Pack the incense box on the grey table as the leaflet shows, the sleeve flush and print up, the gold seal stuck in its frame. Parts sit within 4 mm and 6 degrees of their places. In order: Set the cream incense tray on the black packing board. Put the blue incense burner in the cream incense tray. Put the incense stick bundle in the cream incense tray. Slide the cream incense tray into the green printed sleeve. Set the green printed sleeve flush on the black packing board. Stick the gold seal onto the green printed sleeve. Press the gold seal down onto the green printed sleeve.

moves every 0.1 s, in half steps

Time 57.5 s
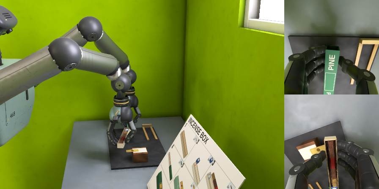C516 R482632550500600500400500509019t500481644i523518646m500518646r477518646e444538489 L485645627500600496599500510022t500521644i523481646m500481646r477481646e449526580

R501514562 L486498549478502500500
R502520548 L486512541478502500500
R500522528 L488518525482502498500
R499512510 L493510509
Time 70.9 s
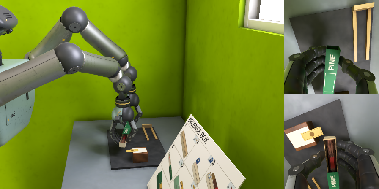C516 R483637562500600500400500509022t500478645i523519646m500519646r477519646e444543500 L487637608500600507600500494022t500521644i523481646m500481646r477480646e436517565

Rt500499500i500501500m500501500r500501500
Rt500499500i500502500m500502500r500502500
Rt500495500i500506500m500506500r500506500
Rt500494500
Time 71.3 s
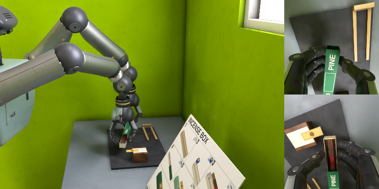C516 R483637562500600500400500509027t500477645i523521646m500521646r477521646e444543500 L487637608500600507600500494022t500521644i523481646m500481646r477480646e436517565

Ri500505500
Rt500498500m500503500
Rr500501500
Rr500501500
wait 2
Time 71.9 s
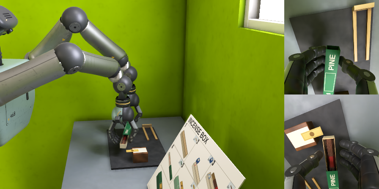C516 R483637561500600500400500509036t500472645i523526646m500526646r477526646e444543500 L487637608500600507600500494022t500521644i523481646m500481646r477480646e436517565

R497500488504500500500
R496500472506500501500
R495502459508500499500
R494502457510500499500
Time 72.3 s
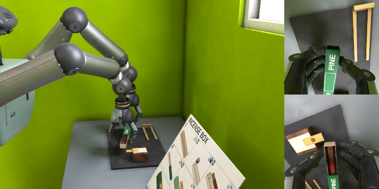C516 R483638557501600504400500509036t500472645i523526646m500526646r477526646e446542491 L487637608500600507600500494022t500521644i523481646m500481646r477480646e436517565

R490500459510500499500
R487498461510500499500
R479498470510500501500
R471498481508500501500
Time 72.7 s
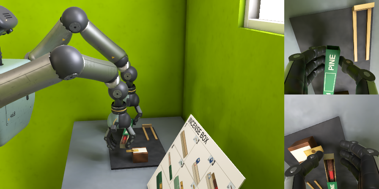C516 R480638549501599512400500509036t500472645i523526646m500526646r477526646e448542476 L487637608500600507600500494022t500521644i523481646m500481646r477480646e436517566

R470498493506500501500
R474498504e499496494
R483500511500500500500
R493498515
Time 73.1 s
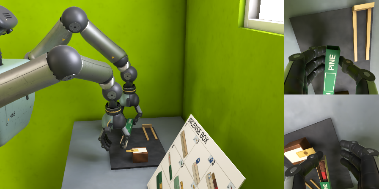C516 R475638549501599514400500509036t500472645i523526646m500526646r477526646e447541474 L487637608500600507600500494022t500521644i523481646m500481646r477480646e436517566

R498498524
R501498530
R503496536
R500496542
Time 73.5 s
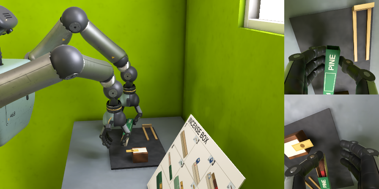C516 R476638556501599514400500509036t500472645i523526646m500526646r477526646e447542480 L487637608500600507600500494022t500521644i523481646m500481646r477480646e436517565

R500498544
R502498542
R501498538
R501496534
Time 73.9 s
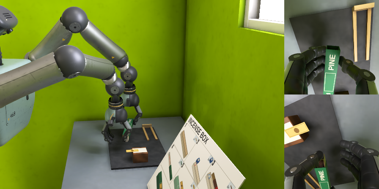C516 R476638565501599514400500509036t500472645i523526646m500526646r477526646e447543489 L487637608500600507600500494022t500521644i523481646m500481646r477480646e436517565

R500496528
R498498520
R499498510
hold
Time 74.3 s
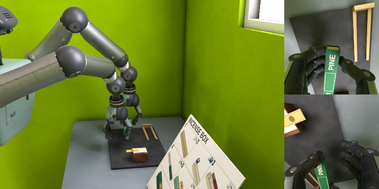C516 R477637570501599514400500509036t500472645i523526646m500526646r477526646e446544494 L487637608500600507600500494022t500521644i523481646m500481646r477480646e436517565

hold
hold
hold
R497498492t500502500i500498500m500498500r500498500
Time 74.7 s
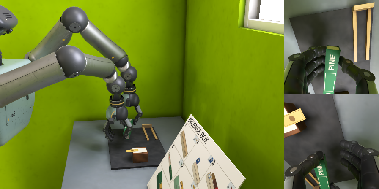C516 R477637570501599514400500509036t500472645i523526646m500526646r477526646e446544494 L487637608500600507600500494022t500521644i523481646m500481646r477480646e436517565

R497498484t500503499i500499500m500499500r500499500
R496500474t500507498i500497499m500497499r500497499 L490498501498500500500
R497498468500498498500t500512497i500494499m500495499r500494499 L484502503496502500500
R503482466497492486500t500499500i500501500m500501500r500500501 L480516504496502502500
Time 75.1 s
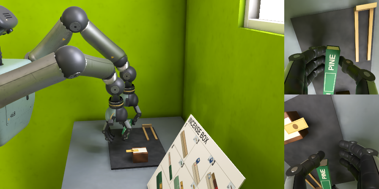C516 R477638566501599514400500509030t500476644i523524646m500524646r477524646e447543489 L486638609500600506600500494022t500521644i523481646m500481646r477480646e436516566

R513468465494486471500i500501501m500501501r500501501 L475532506496502502500
R522470458493484467500t500494502e480454476 L477540506496502500500
R528478450491484467500 L482542504496500500500
R529488448491484467500 L488538503
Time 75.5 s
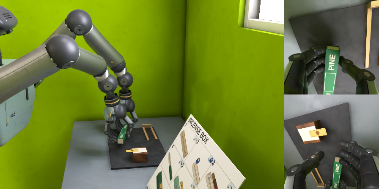C516 R482632557523597510403523497032t500475645i523524647m500525646r477524647e443534484 L481646610499600502600501492022t500521644i523481646m500481646r477480646e441520569

R528498450491484467500 L494532499
R519514464492486473500 L498524498
R508524483494492481500 L498516498
R501518492
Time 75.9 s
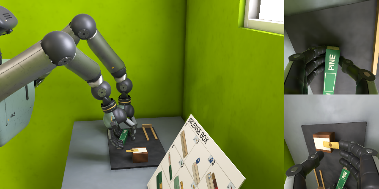C516 R487634549541591507410541486033t500474645i523524647m500525647r477524647e442532481 L480652610499600502600501492022t500521644i523481646m500481646r477480646e444524569

R498504498498498496500 L498500500
R498498498
R498498498500500500500
R498502500 Lt500490497i500506498m500506498r500506498
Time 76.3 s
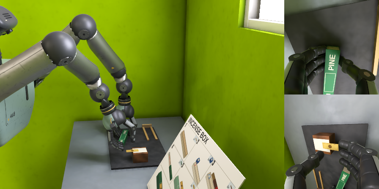C516 R487635549542590507411543485033t500474645i523524647m500525647r477524647e442532481 L480652610500600502600501492022t500521644i523481646m500481646r477480646e444524569

R502512500 Lt500497499i500502499m500502499r500502499
R504522498 Lt500501500i500499500m500499500r500499500
R506528499
R504526500 Lt500501500i500499500m500499500r500499500
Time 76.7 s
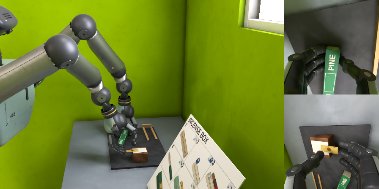C516 R488639549542591507411542485033t500474645i523524647m500525647r477524647e444535482 L480652610500600502600501492025t500522645i523480646m500480646r477479646e444524569

R506520503 L498498500i500499500m500499500r500499500
R508512501 L498494500t500503500i500497500m500497500r500497500
R508504501 L498488498t500507500i500493500m500493500r500493500
R506500501 L498480498t500507500r500494500
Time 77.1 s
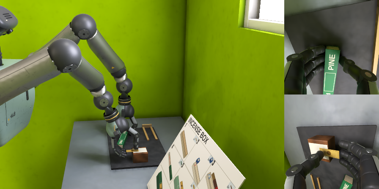C516 R490643549542591507411542485033t500474645i523524647m500525647r477524647e445538483 L480652610499600502600501492031t500525645i523477646m500476647r477476646e444523569

L498472498t500504500
L498470500t500502500
L498480500
hold
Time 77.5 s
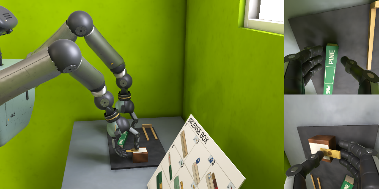C516 R491643549542591507411542485033t500474645i523524647m500525647r477524647e445538483 L480647610500600502600501492040t500529645i523472646m500472647r477472647e441520569

hold
hold
hold
hold
L496498500
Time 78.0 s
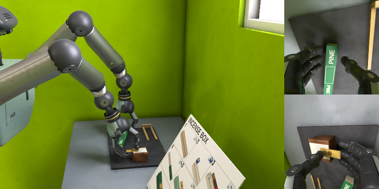C516 R491643549542591507411542485033t500474645i523524647m500525647r477524647e445538483 L480647610499600502600501492040t500530645i523472646m500472647r477472647e441520569

hold
hold
hold
R496498498t500504500i500496500m500497500r500496500 L503488510500508500500
R494496497t500505500i500495500m500495500r500495500 L510476519500516500500
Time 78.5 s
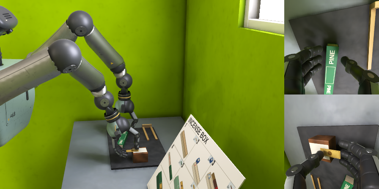C516 R491643549542591507411542485032t500475645i523524647m500524647r477523647e445538483 L481646611499600502600501490040t500530645i523472646m500472647r477472647e441520569

Rt500505500i500495500r500495500 L519464518500520500500e498488520
R496496498t500505500i500495500m500495500r500494500 L527454510500520500500e494486518
R494496497t500505500i500495500m500495500r500495500 L536448499498522500500
R494496497t500505500i500495500m500495500r500494500 L543446492500524500500
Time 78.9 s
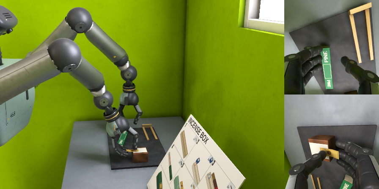C516 R490642549542591507411543485020t500481645i523517647m500518647r477517647e445537483 L487637614499600501597501475040t500530645i523472646m500472647r477472647e439517572

R494496497t500505500i500495500m500495500r500494500 L545442486500522500500
R494496497t500505500i500495500m500495500r500494500 L546442482500522500500
R494496499t500505500i500495500m500495500r500494500 L548444478500522500500e502504498
R494496499t500505500i500495500m500495500r500494500 L548446474500522500500e506508497
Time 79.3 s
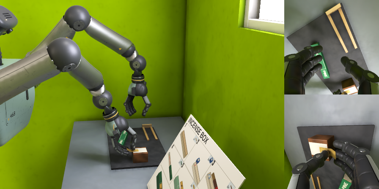C516 R489642549542591507411543485009t500486645i523512647m500513647r477510647e445537483 L498625610500600502591501459040t500530645i523472646m500472647r477472647e438516571

R496496498t500505500i500494500m500495500r500494500 L547446472498522500500e508508503
R496494498t500505500i500494500m500495500 L547448470498522500500e512512503
Rt500505500m500495500 L545450468500522500500e516514505
Rt500501499i500499499m500499499r500498499 L545452464500522500500e519516508
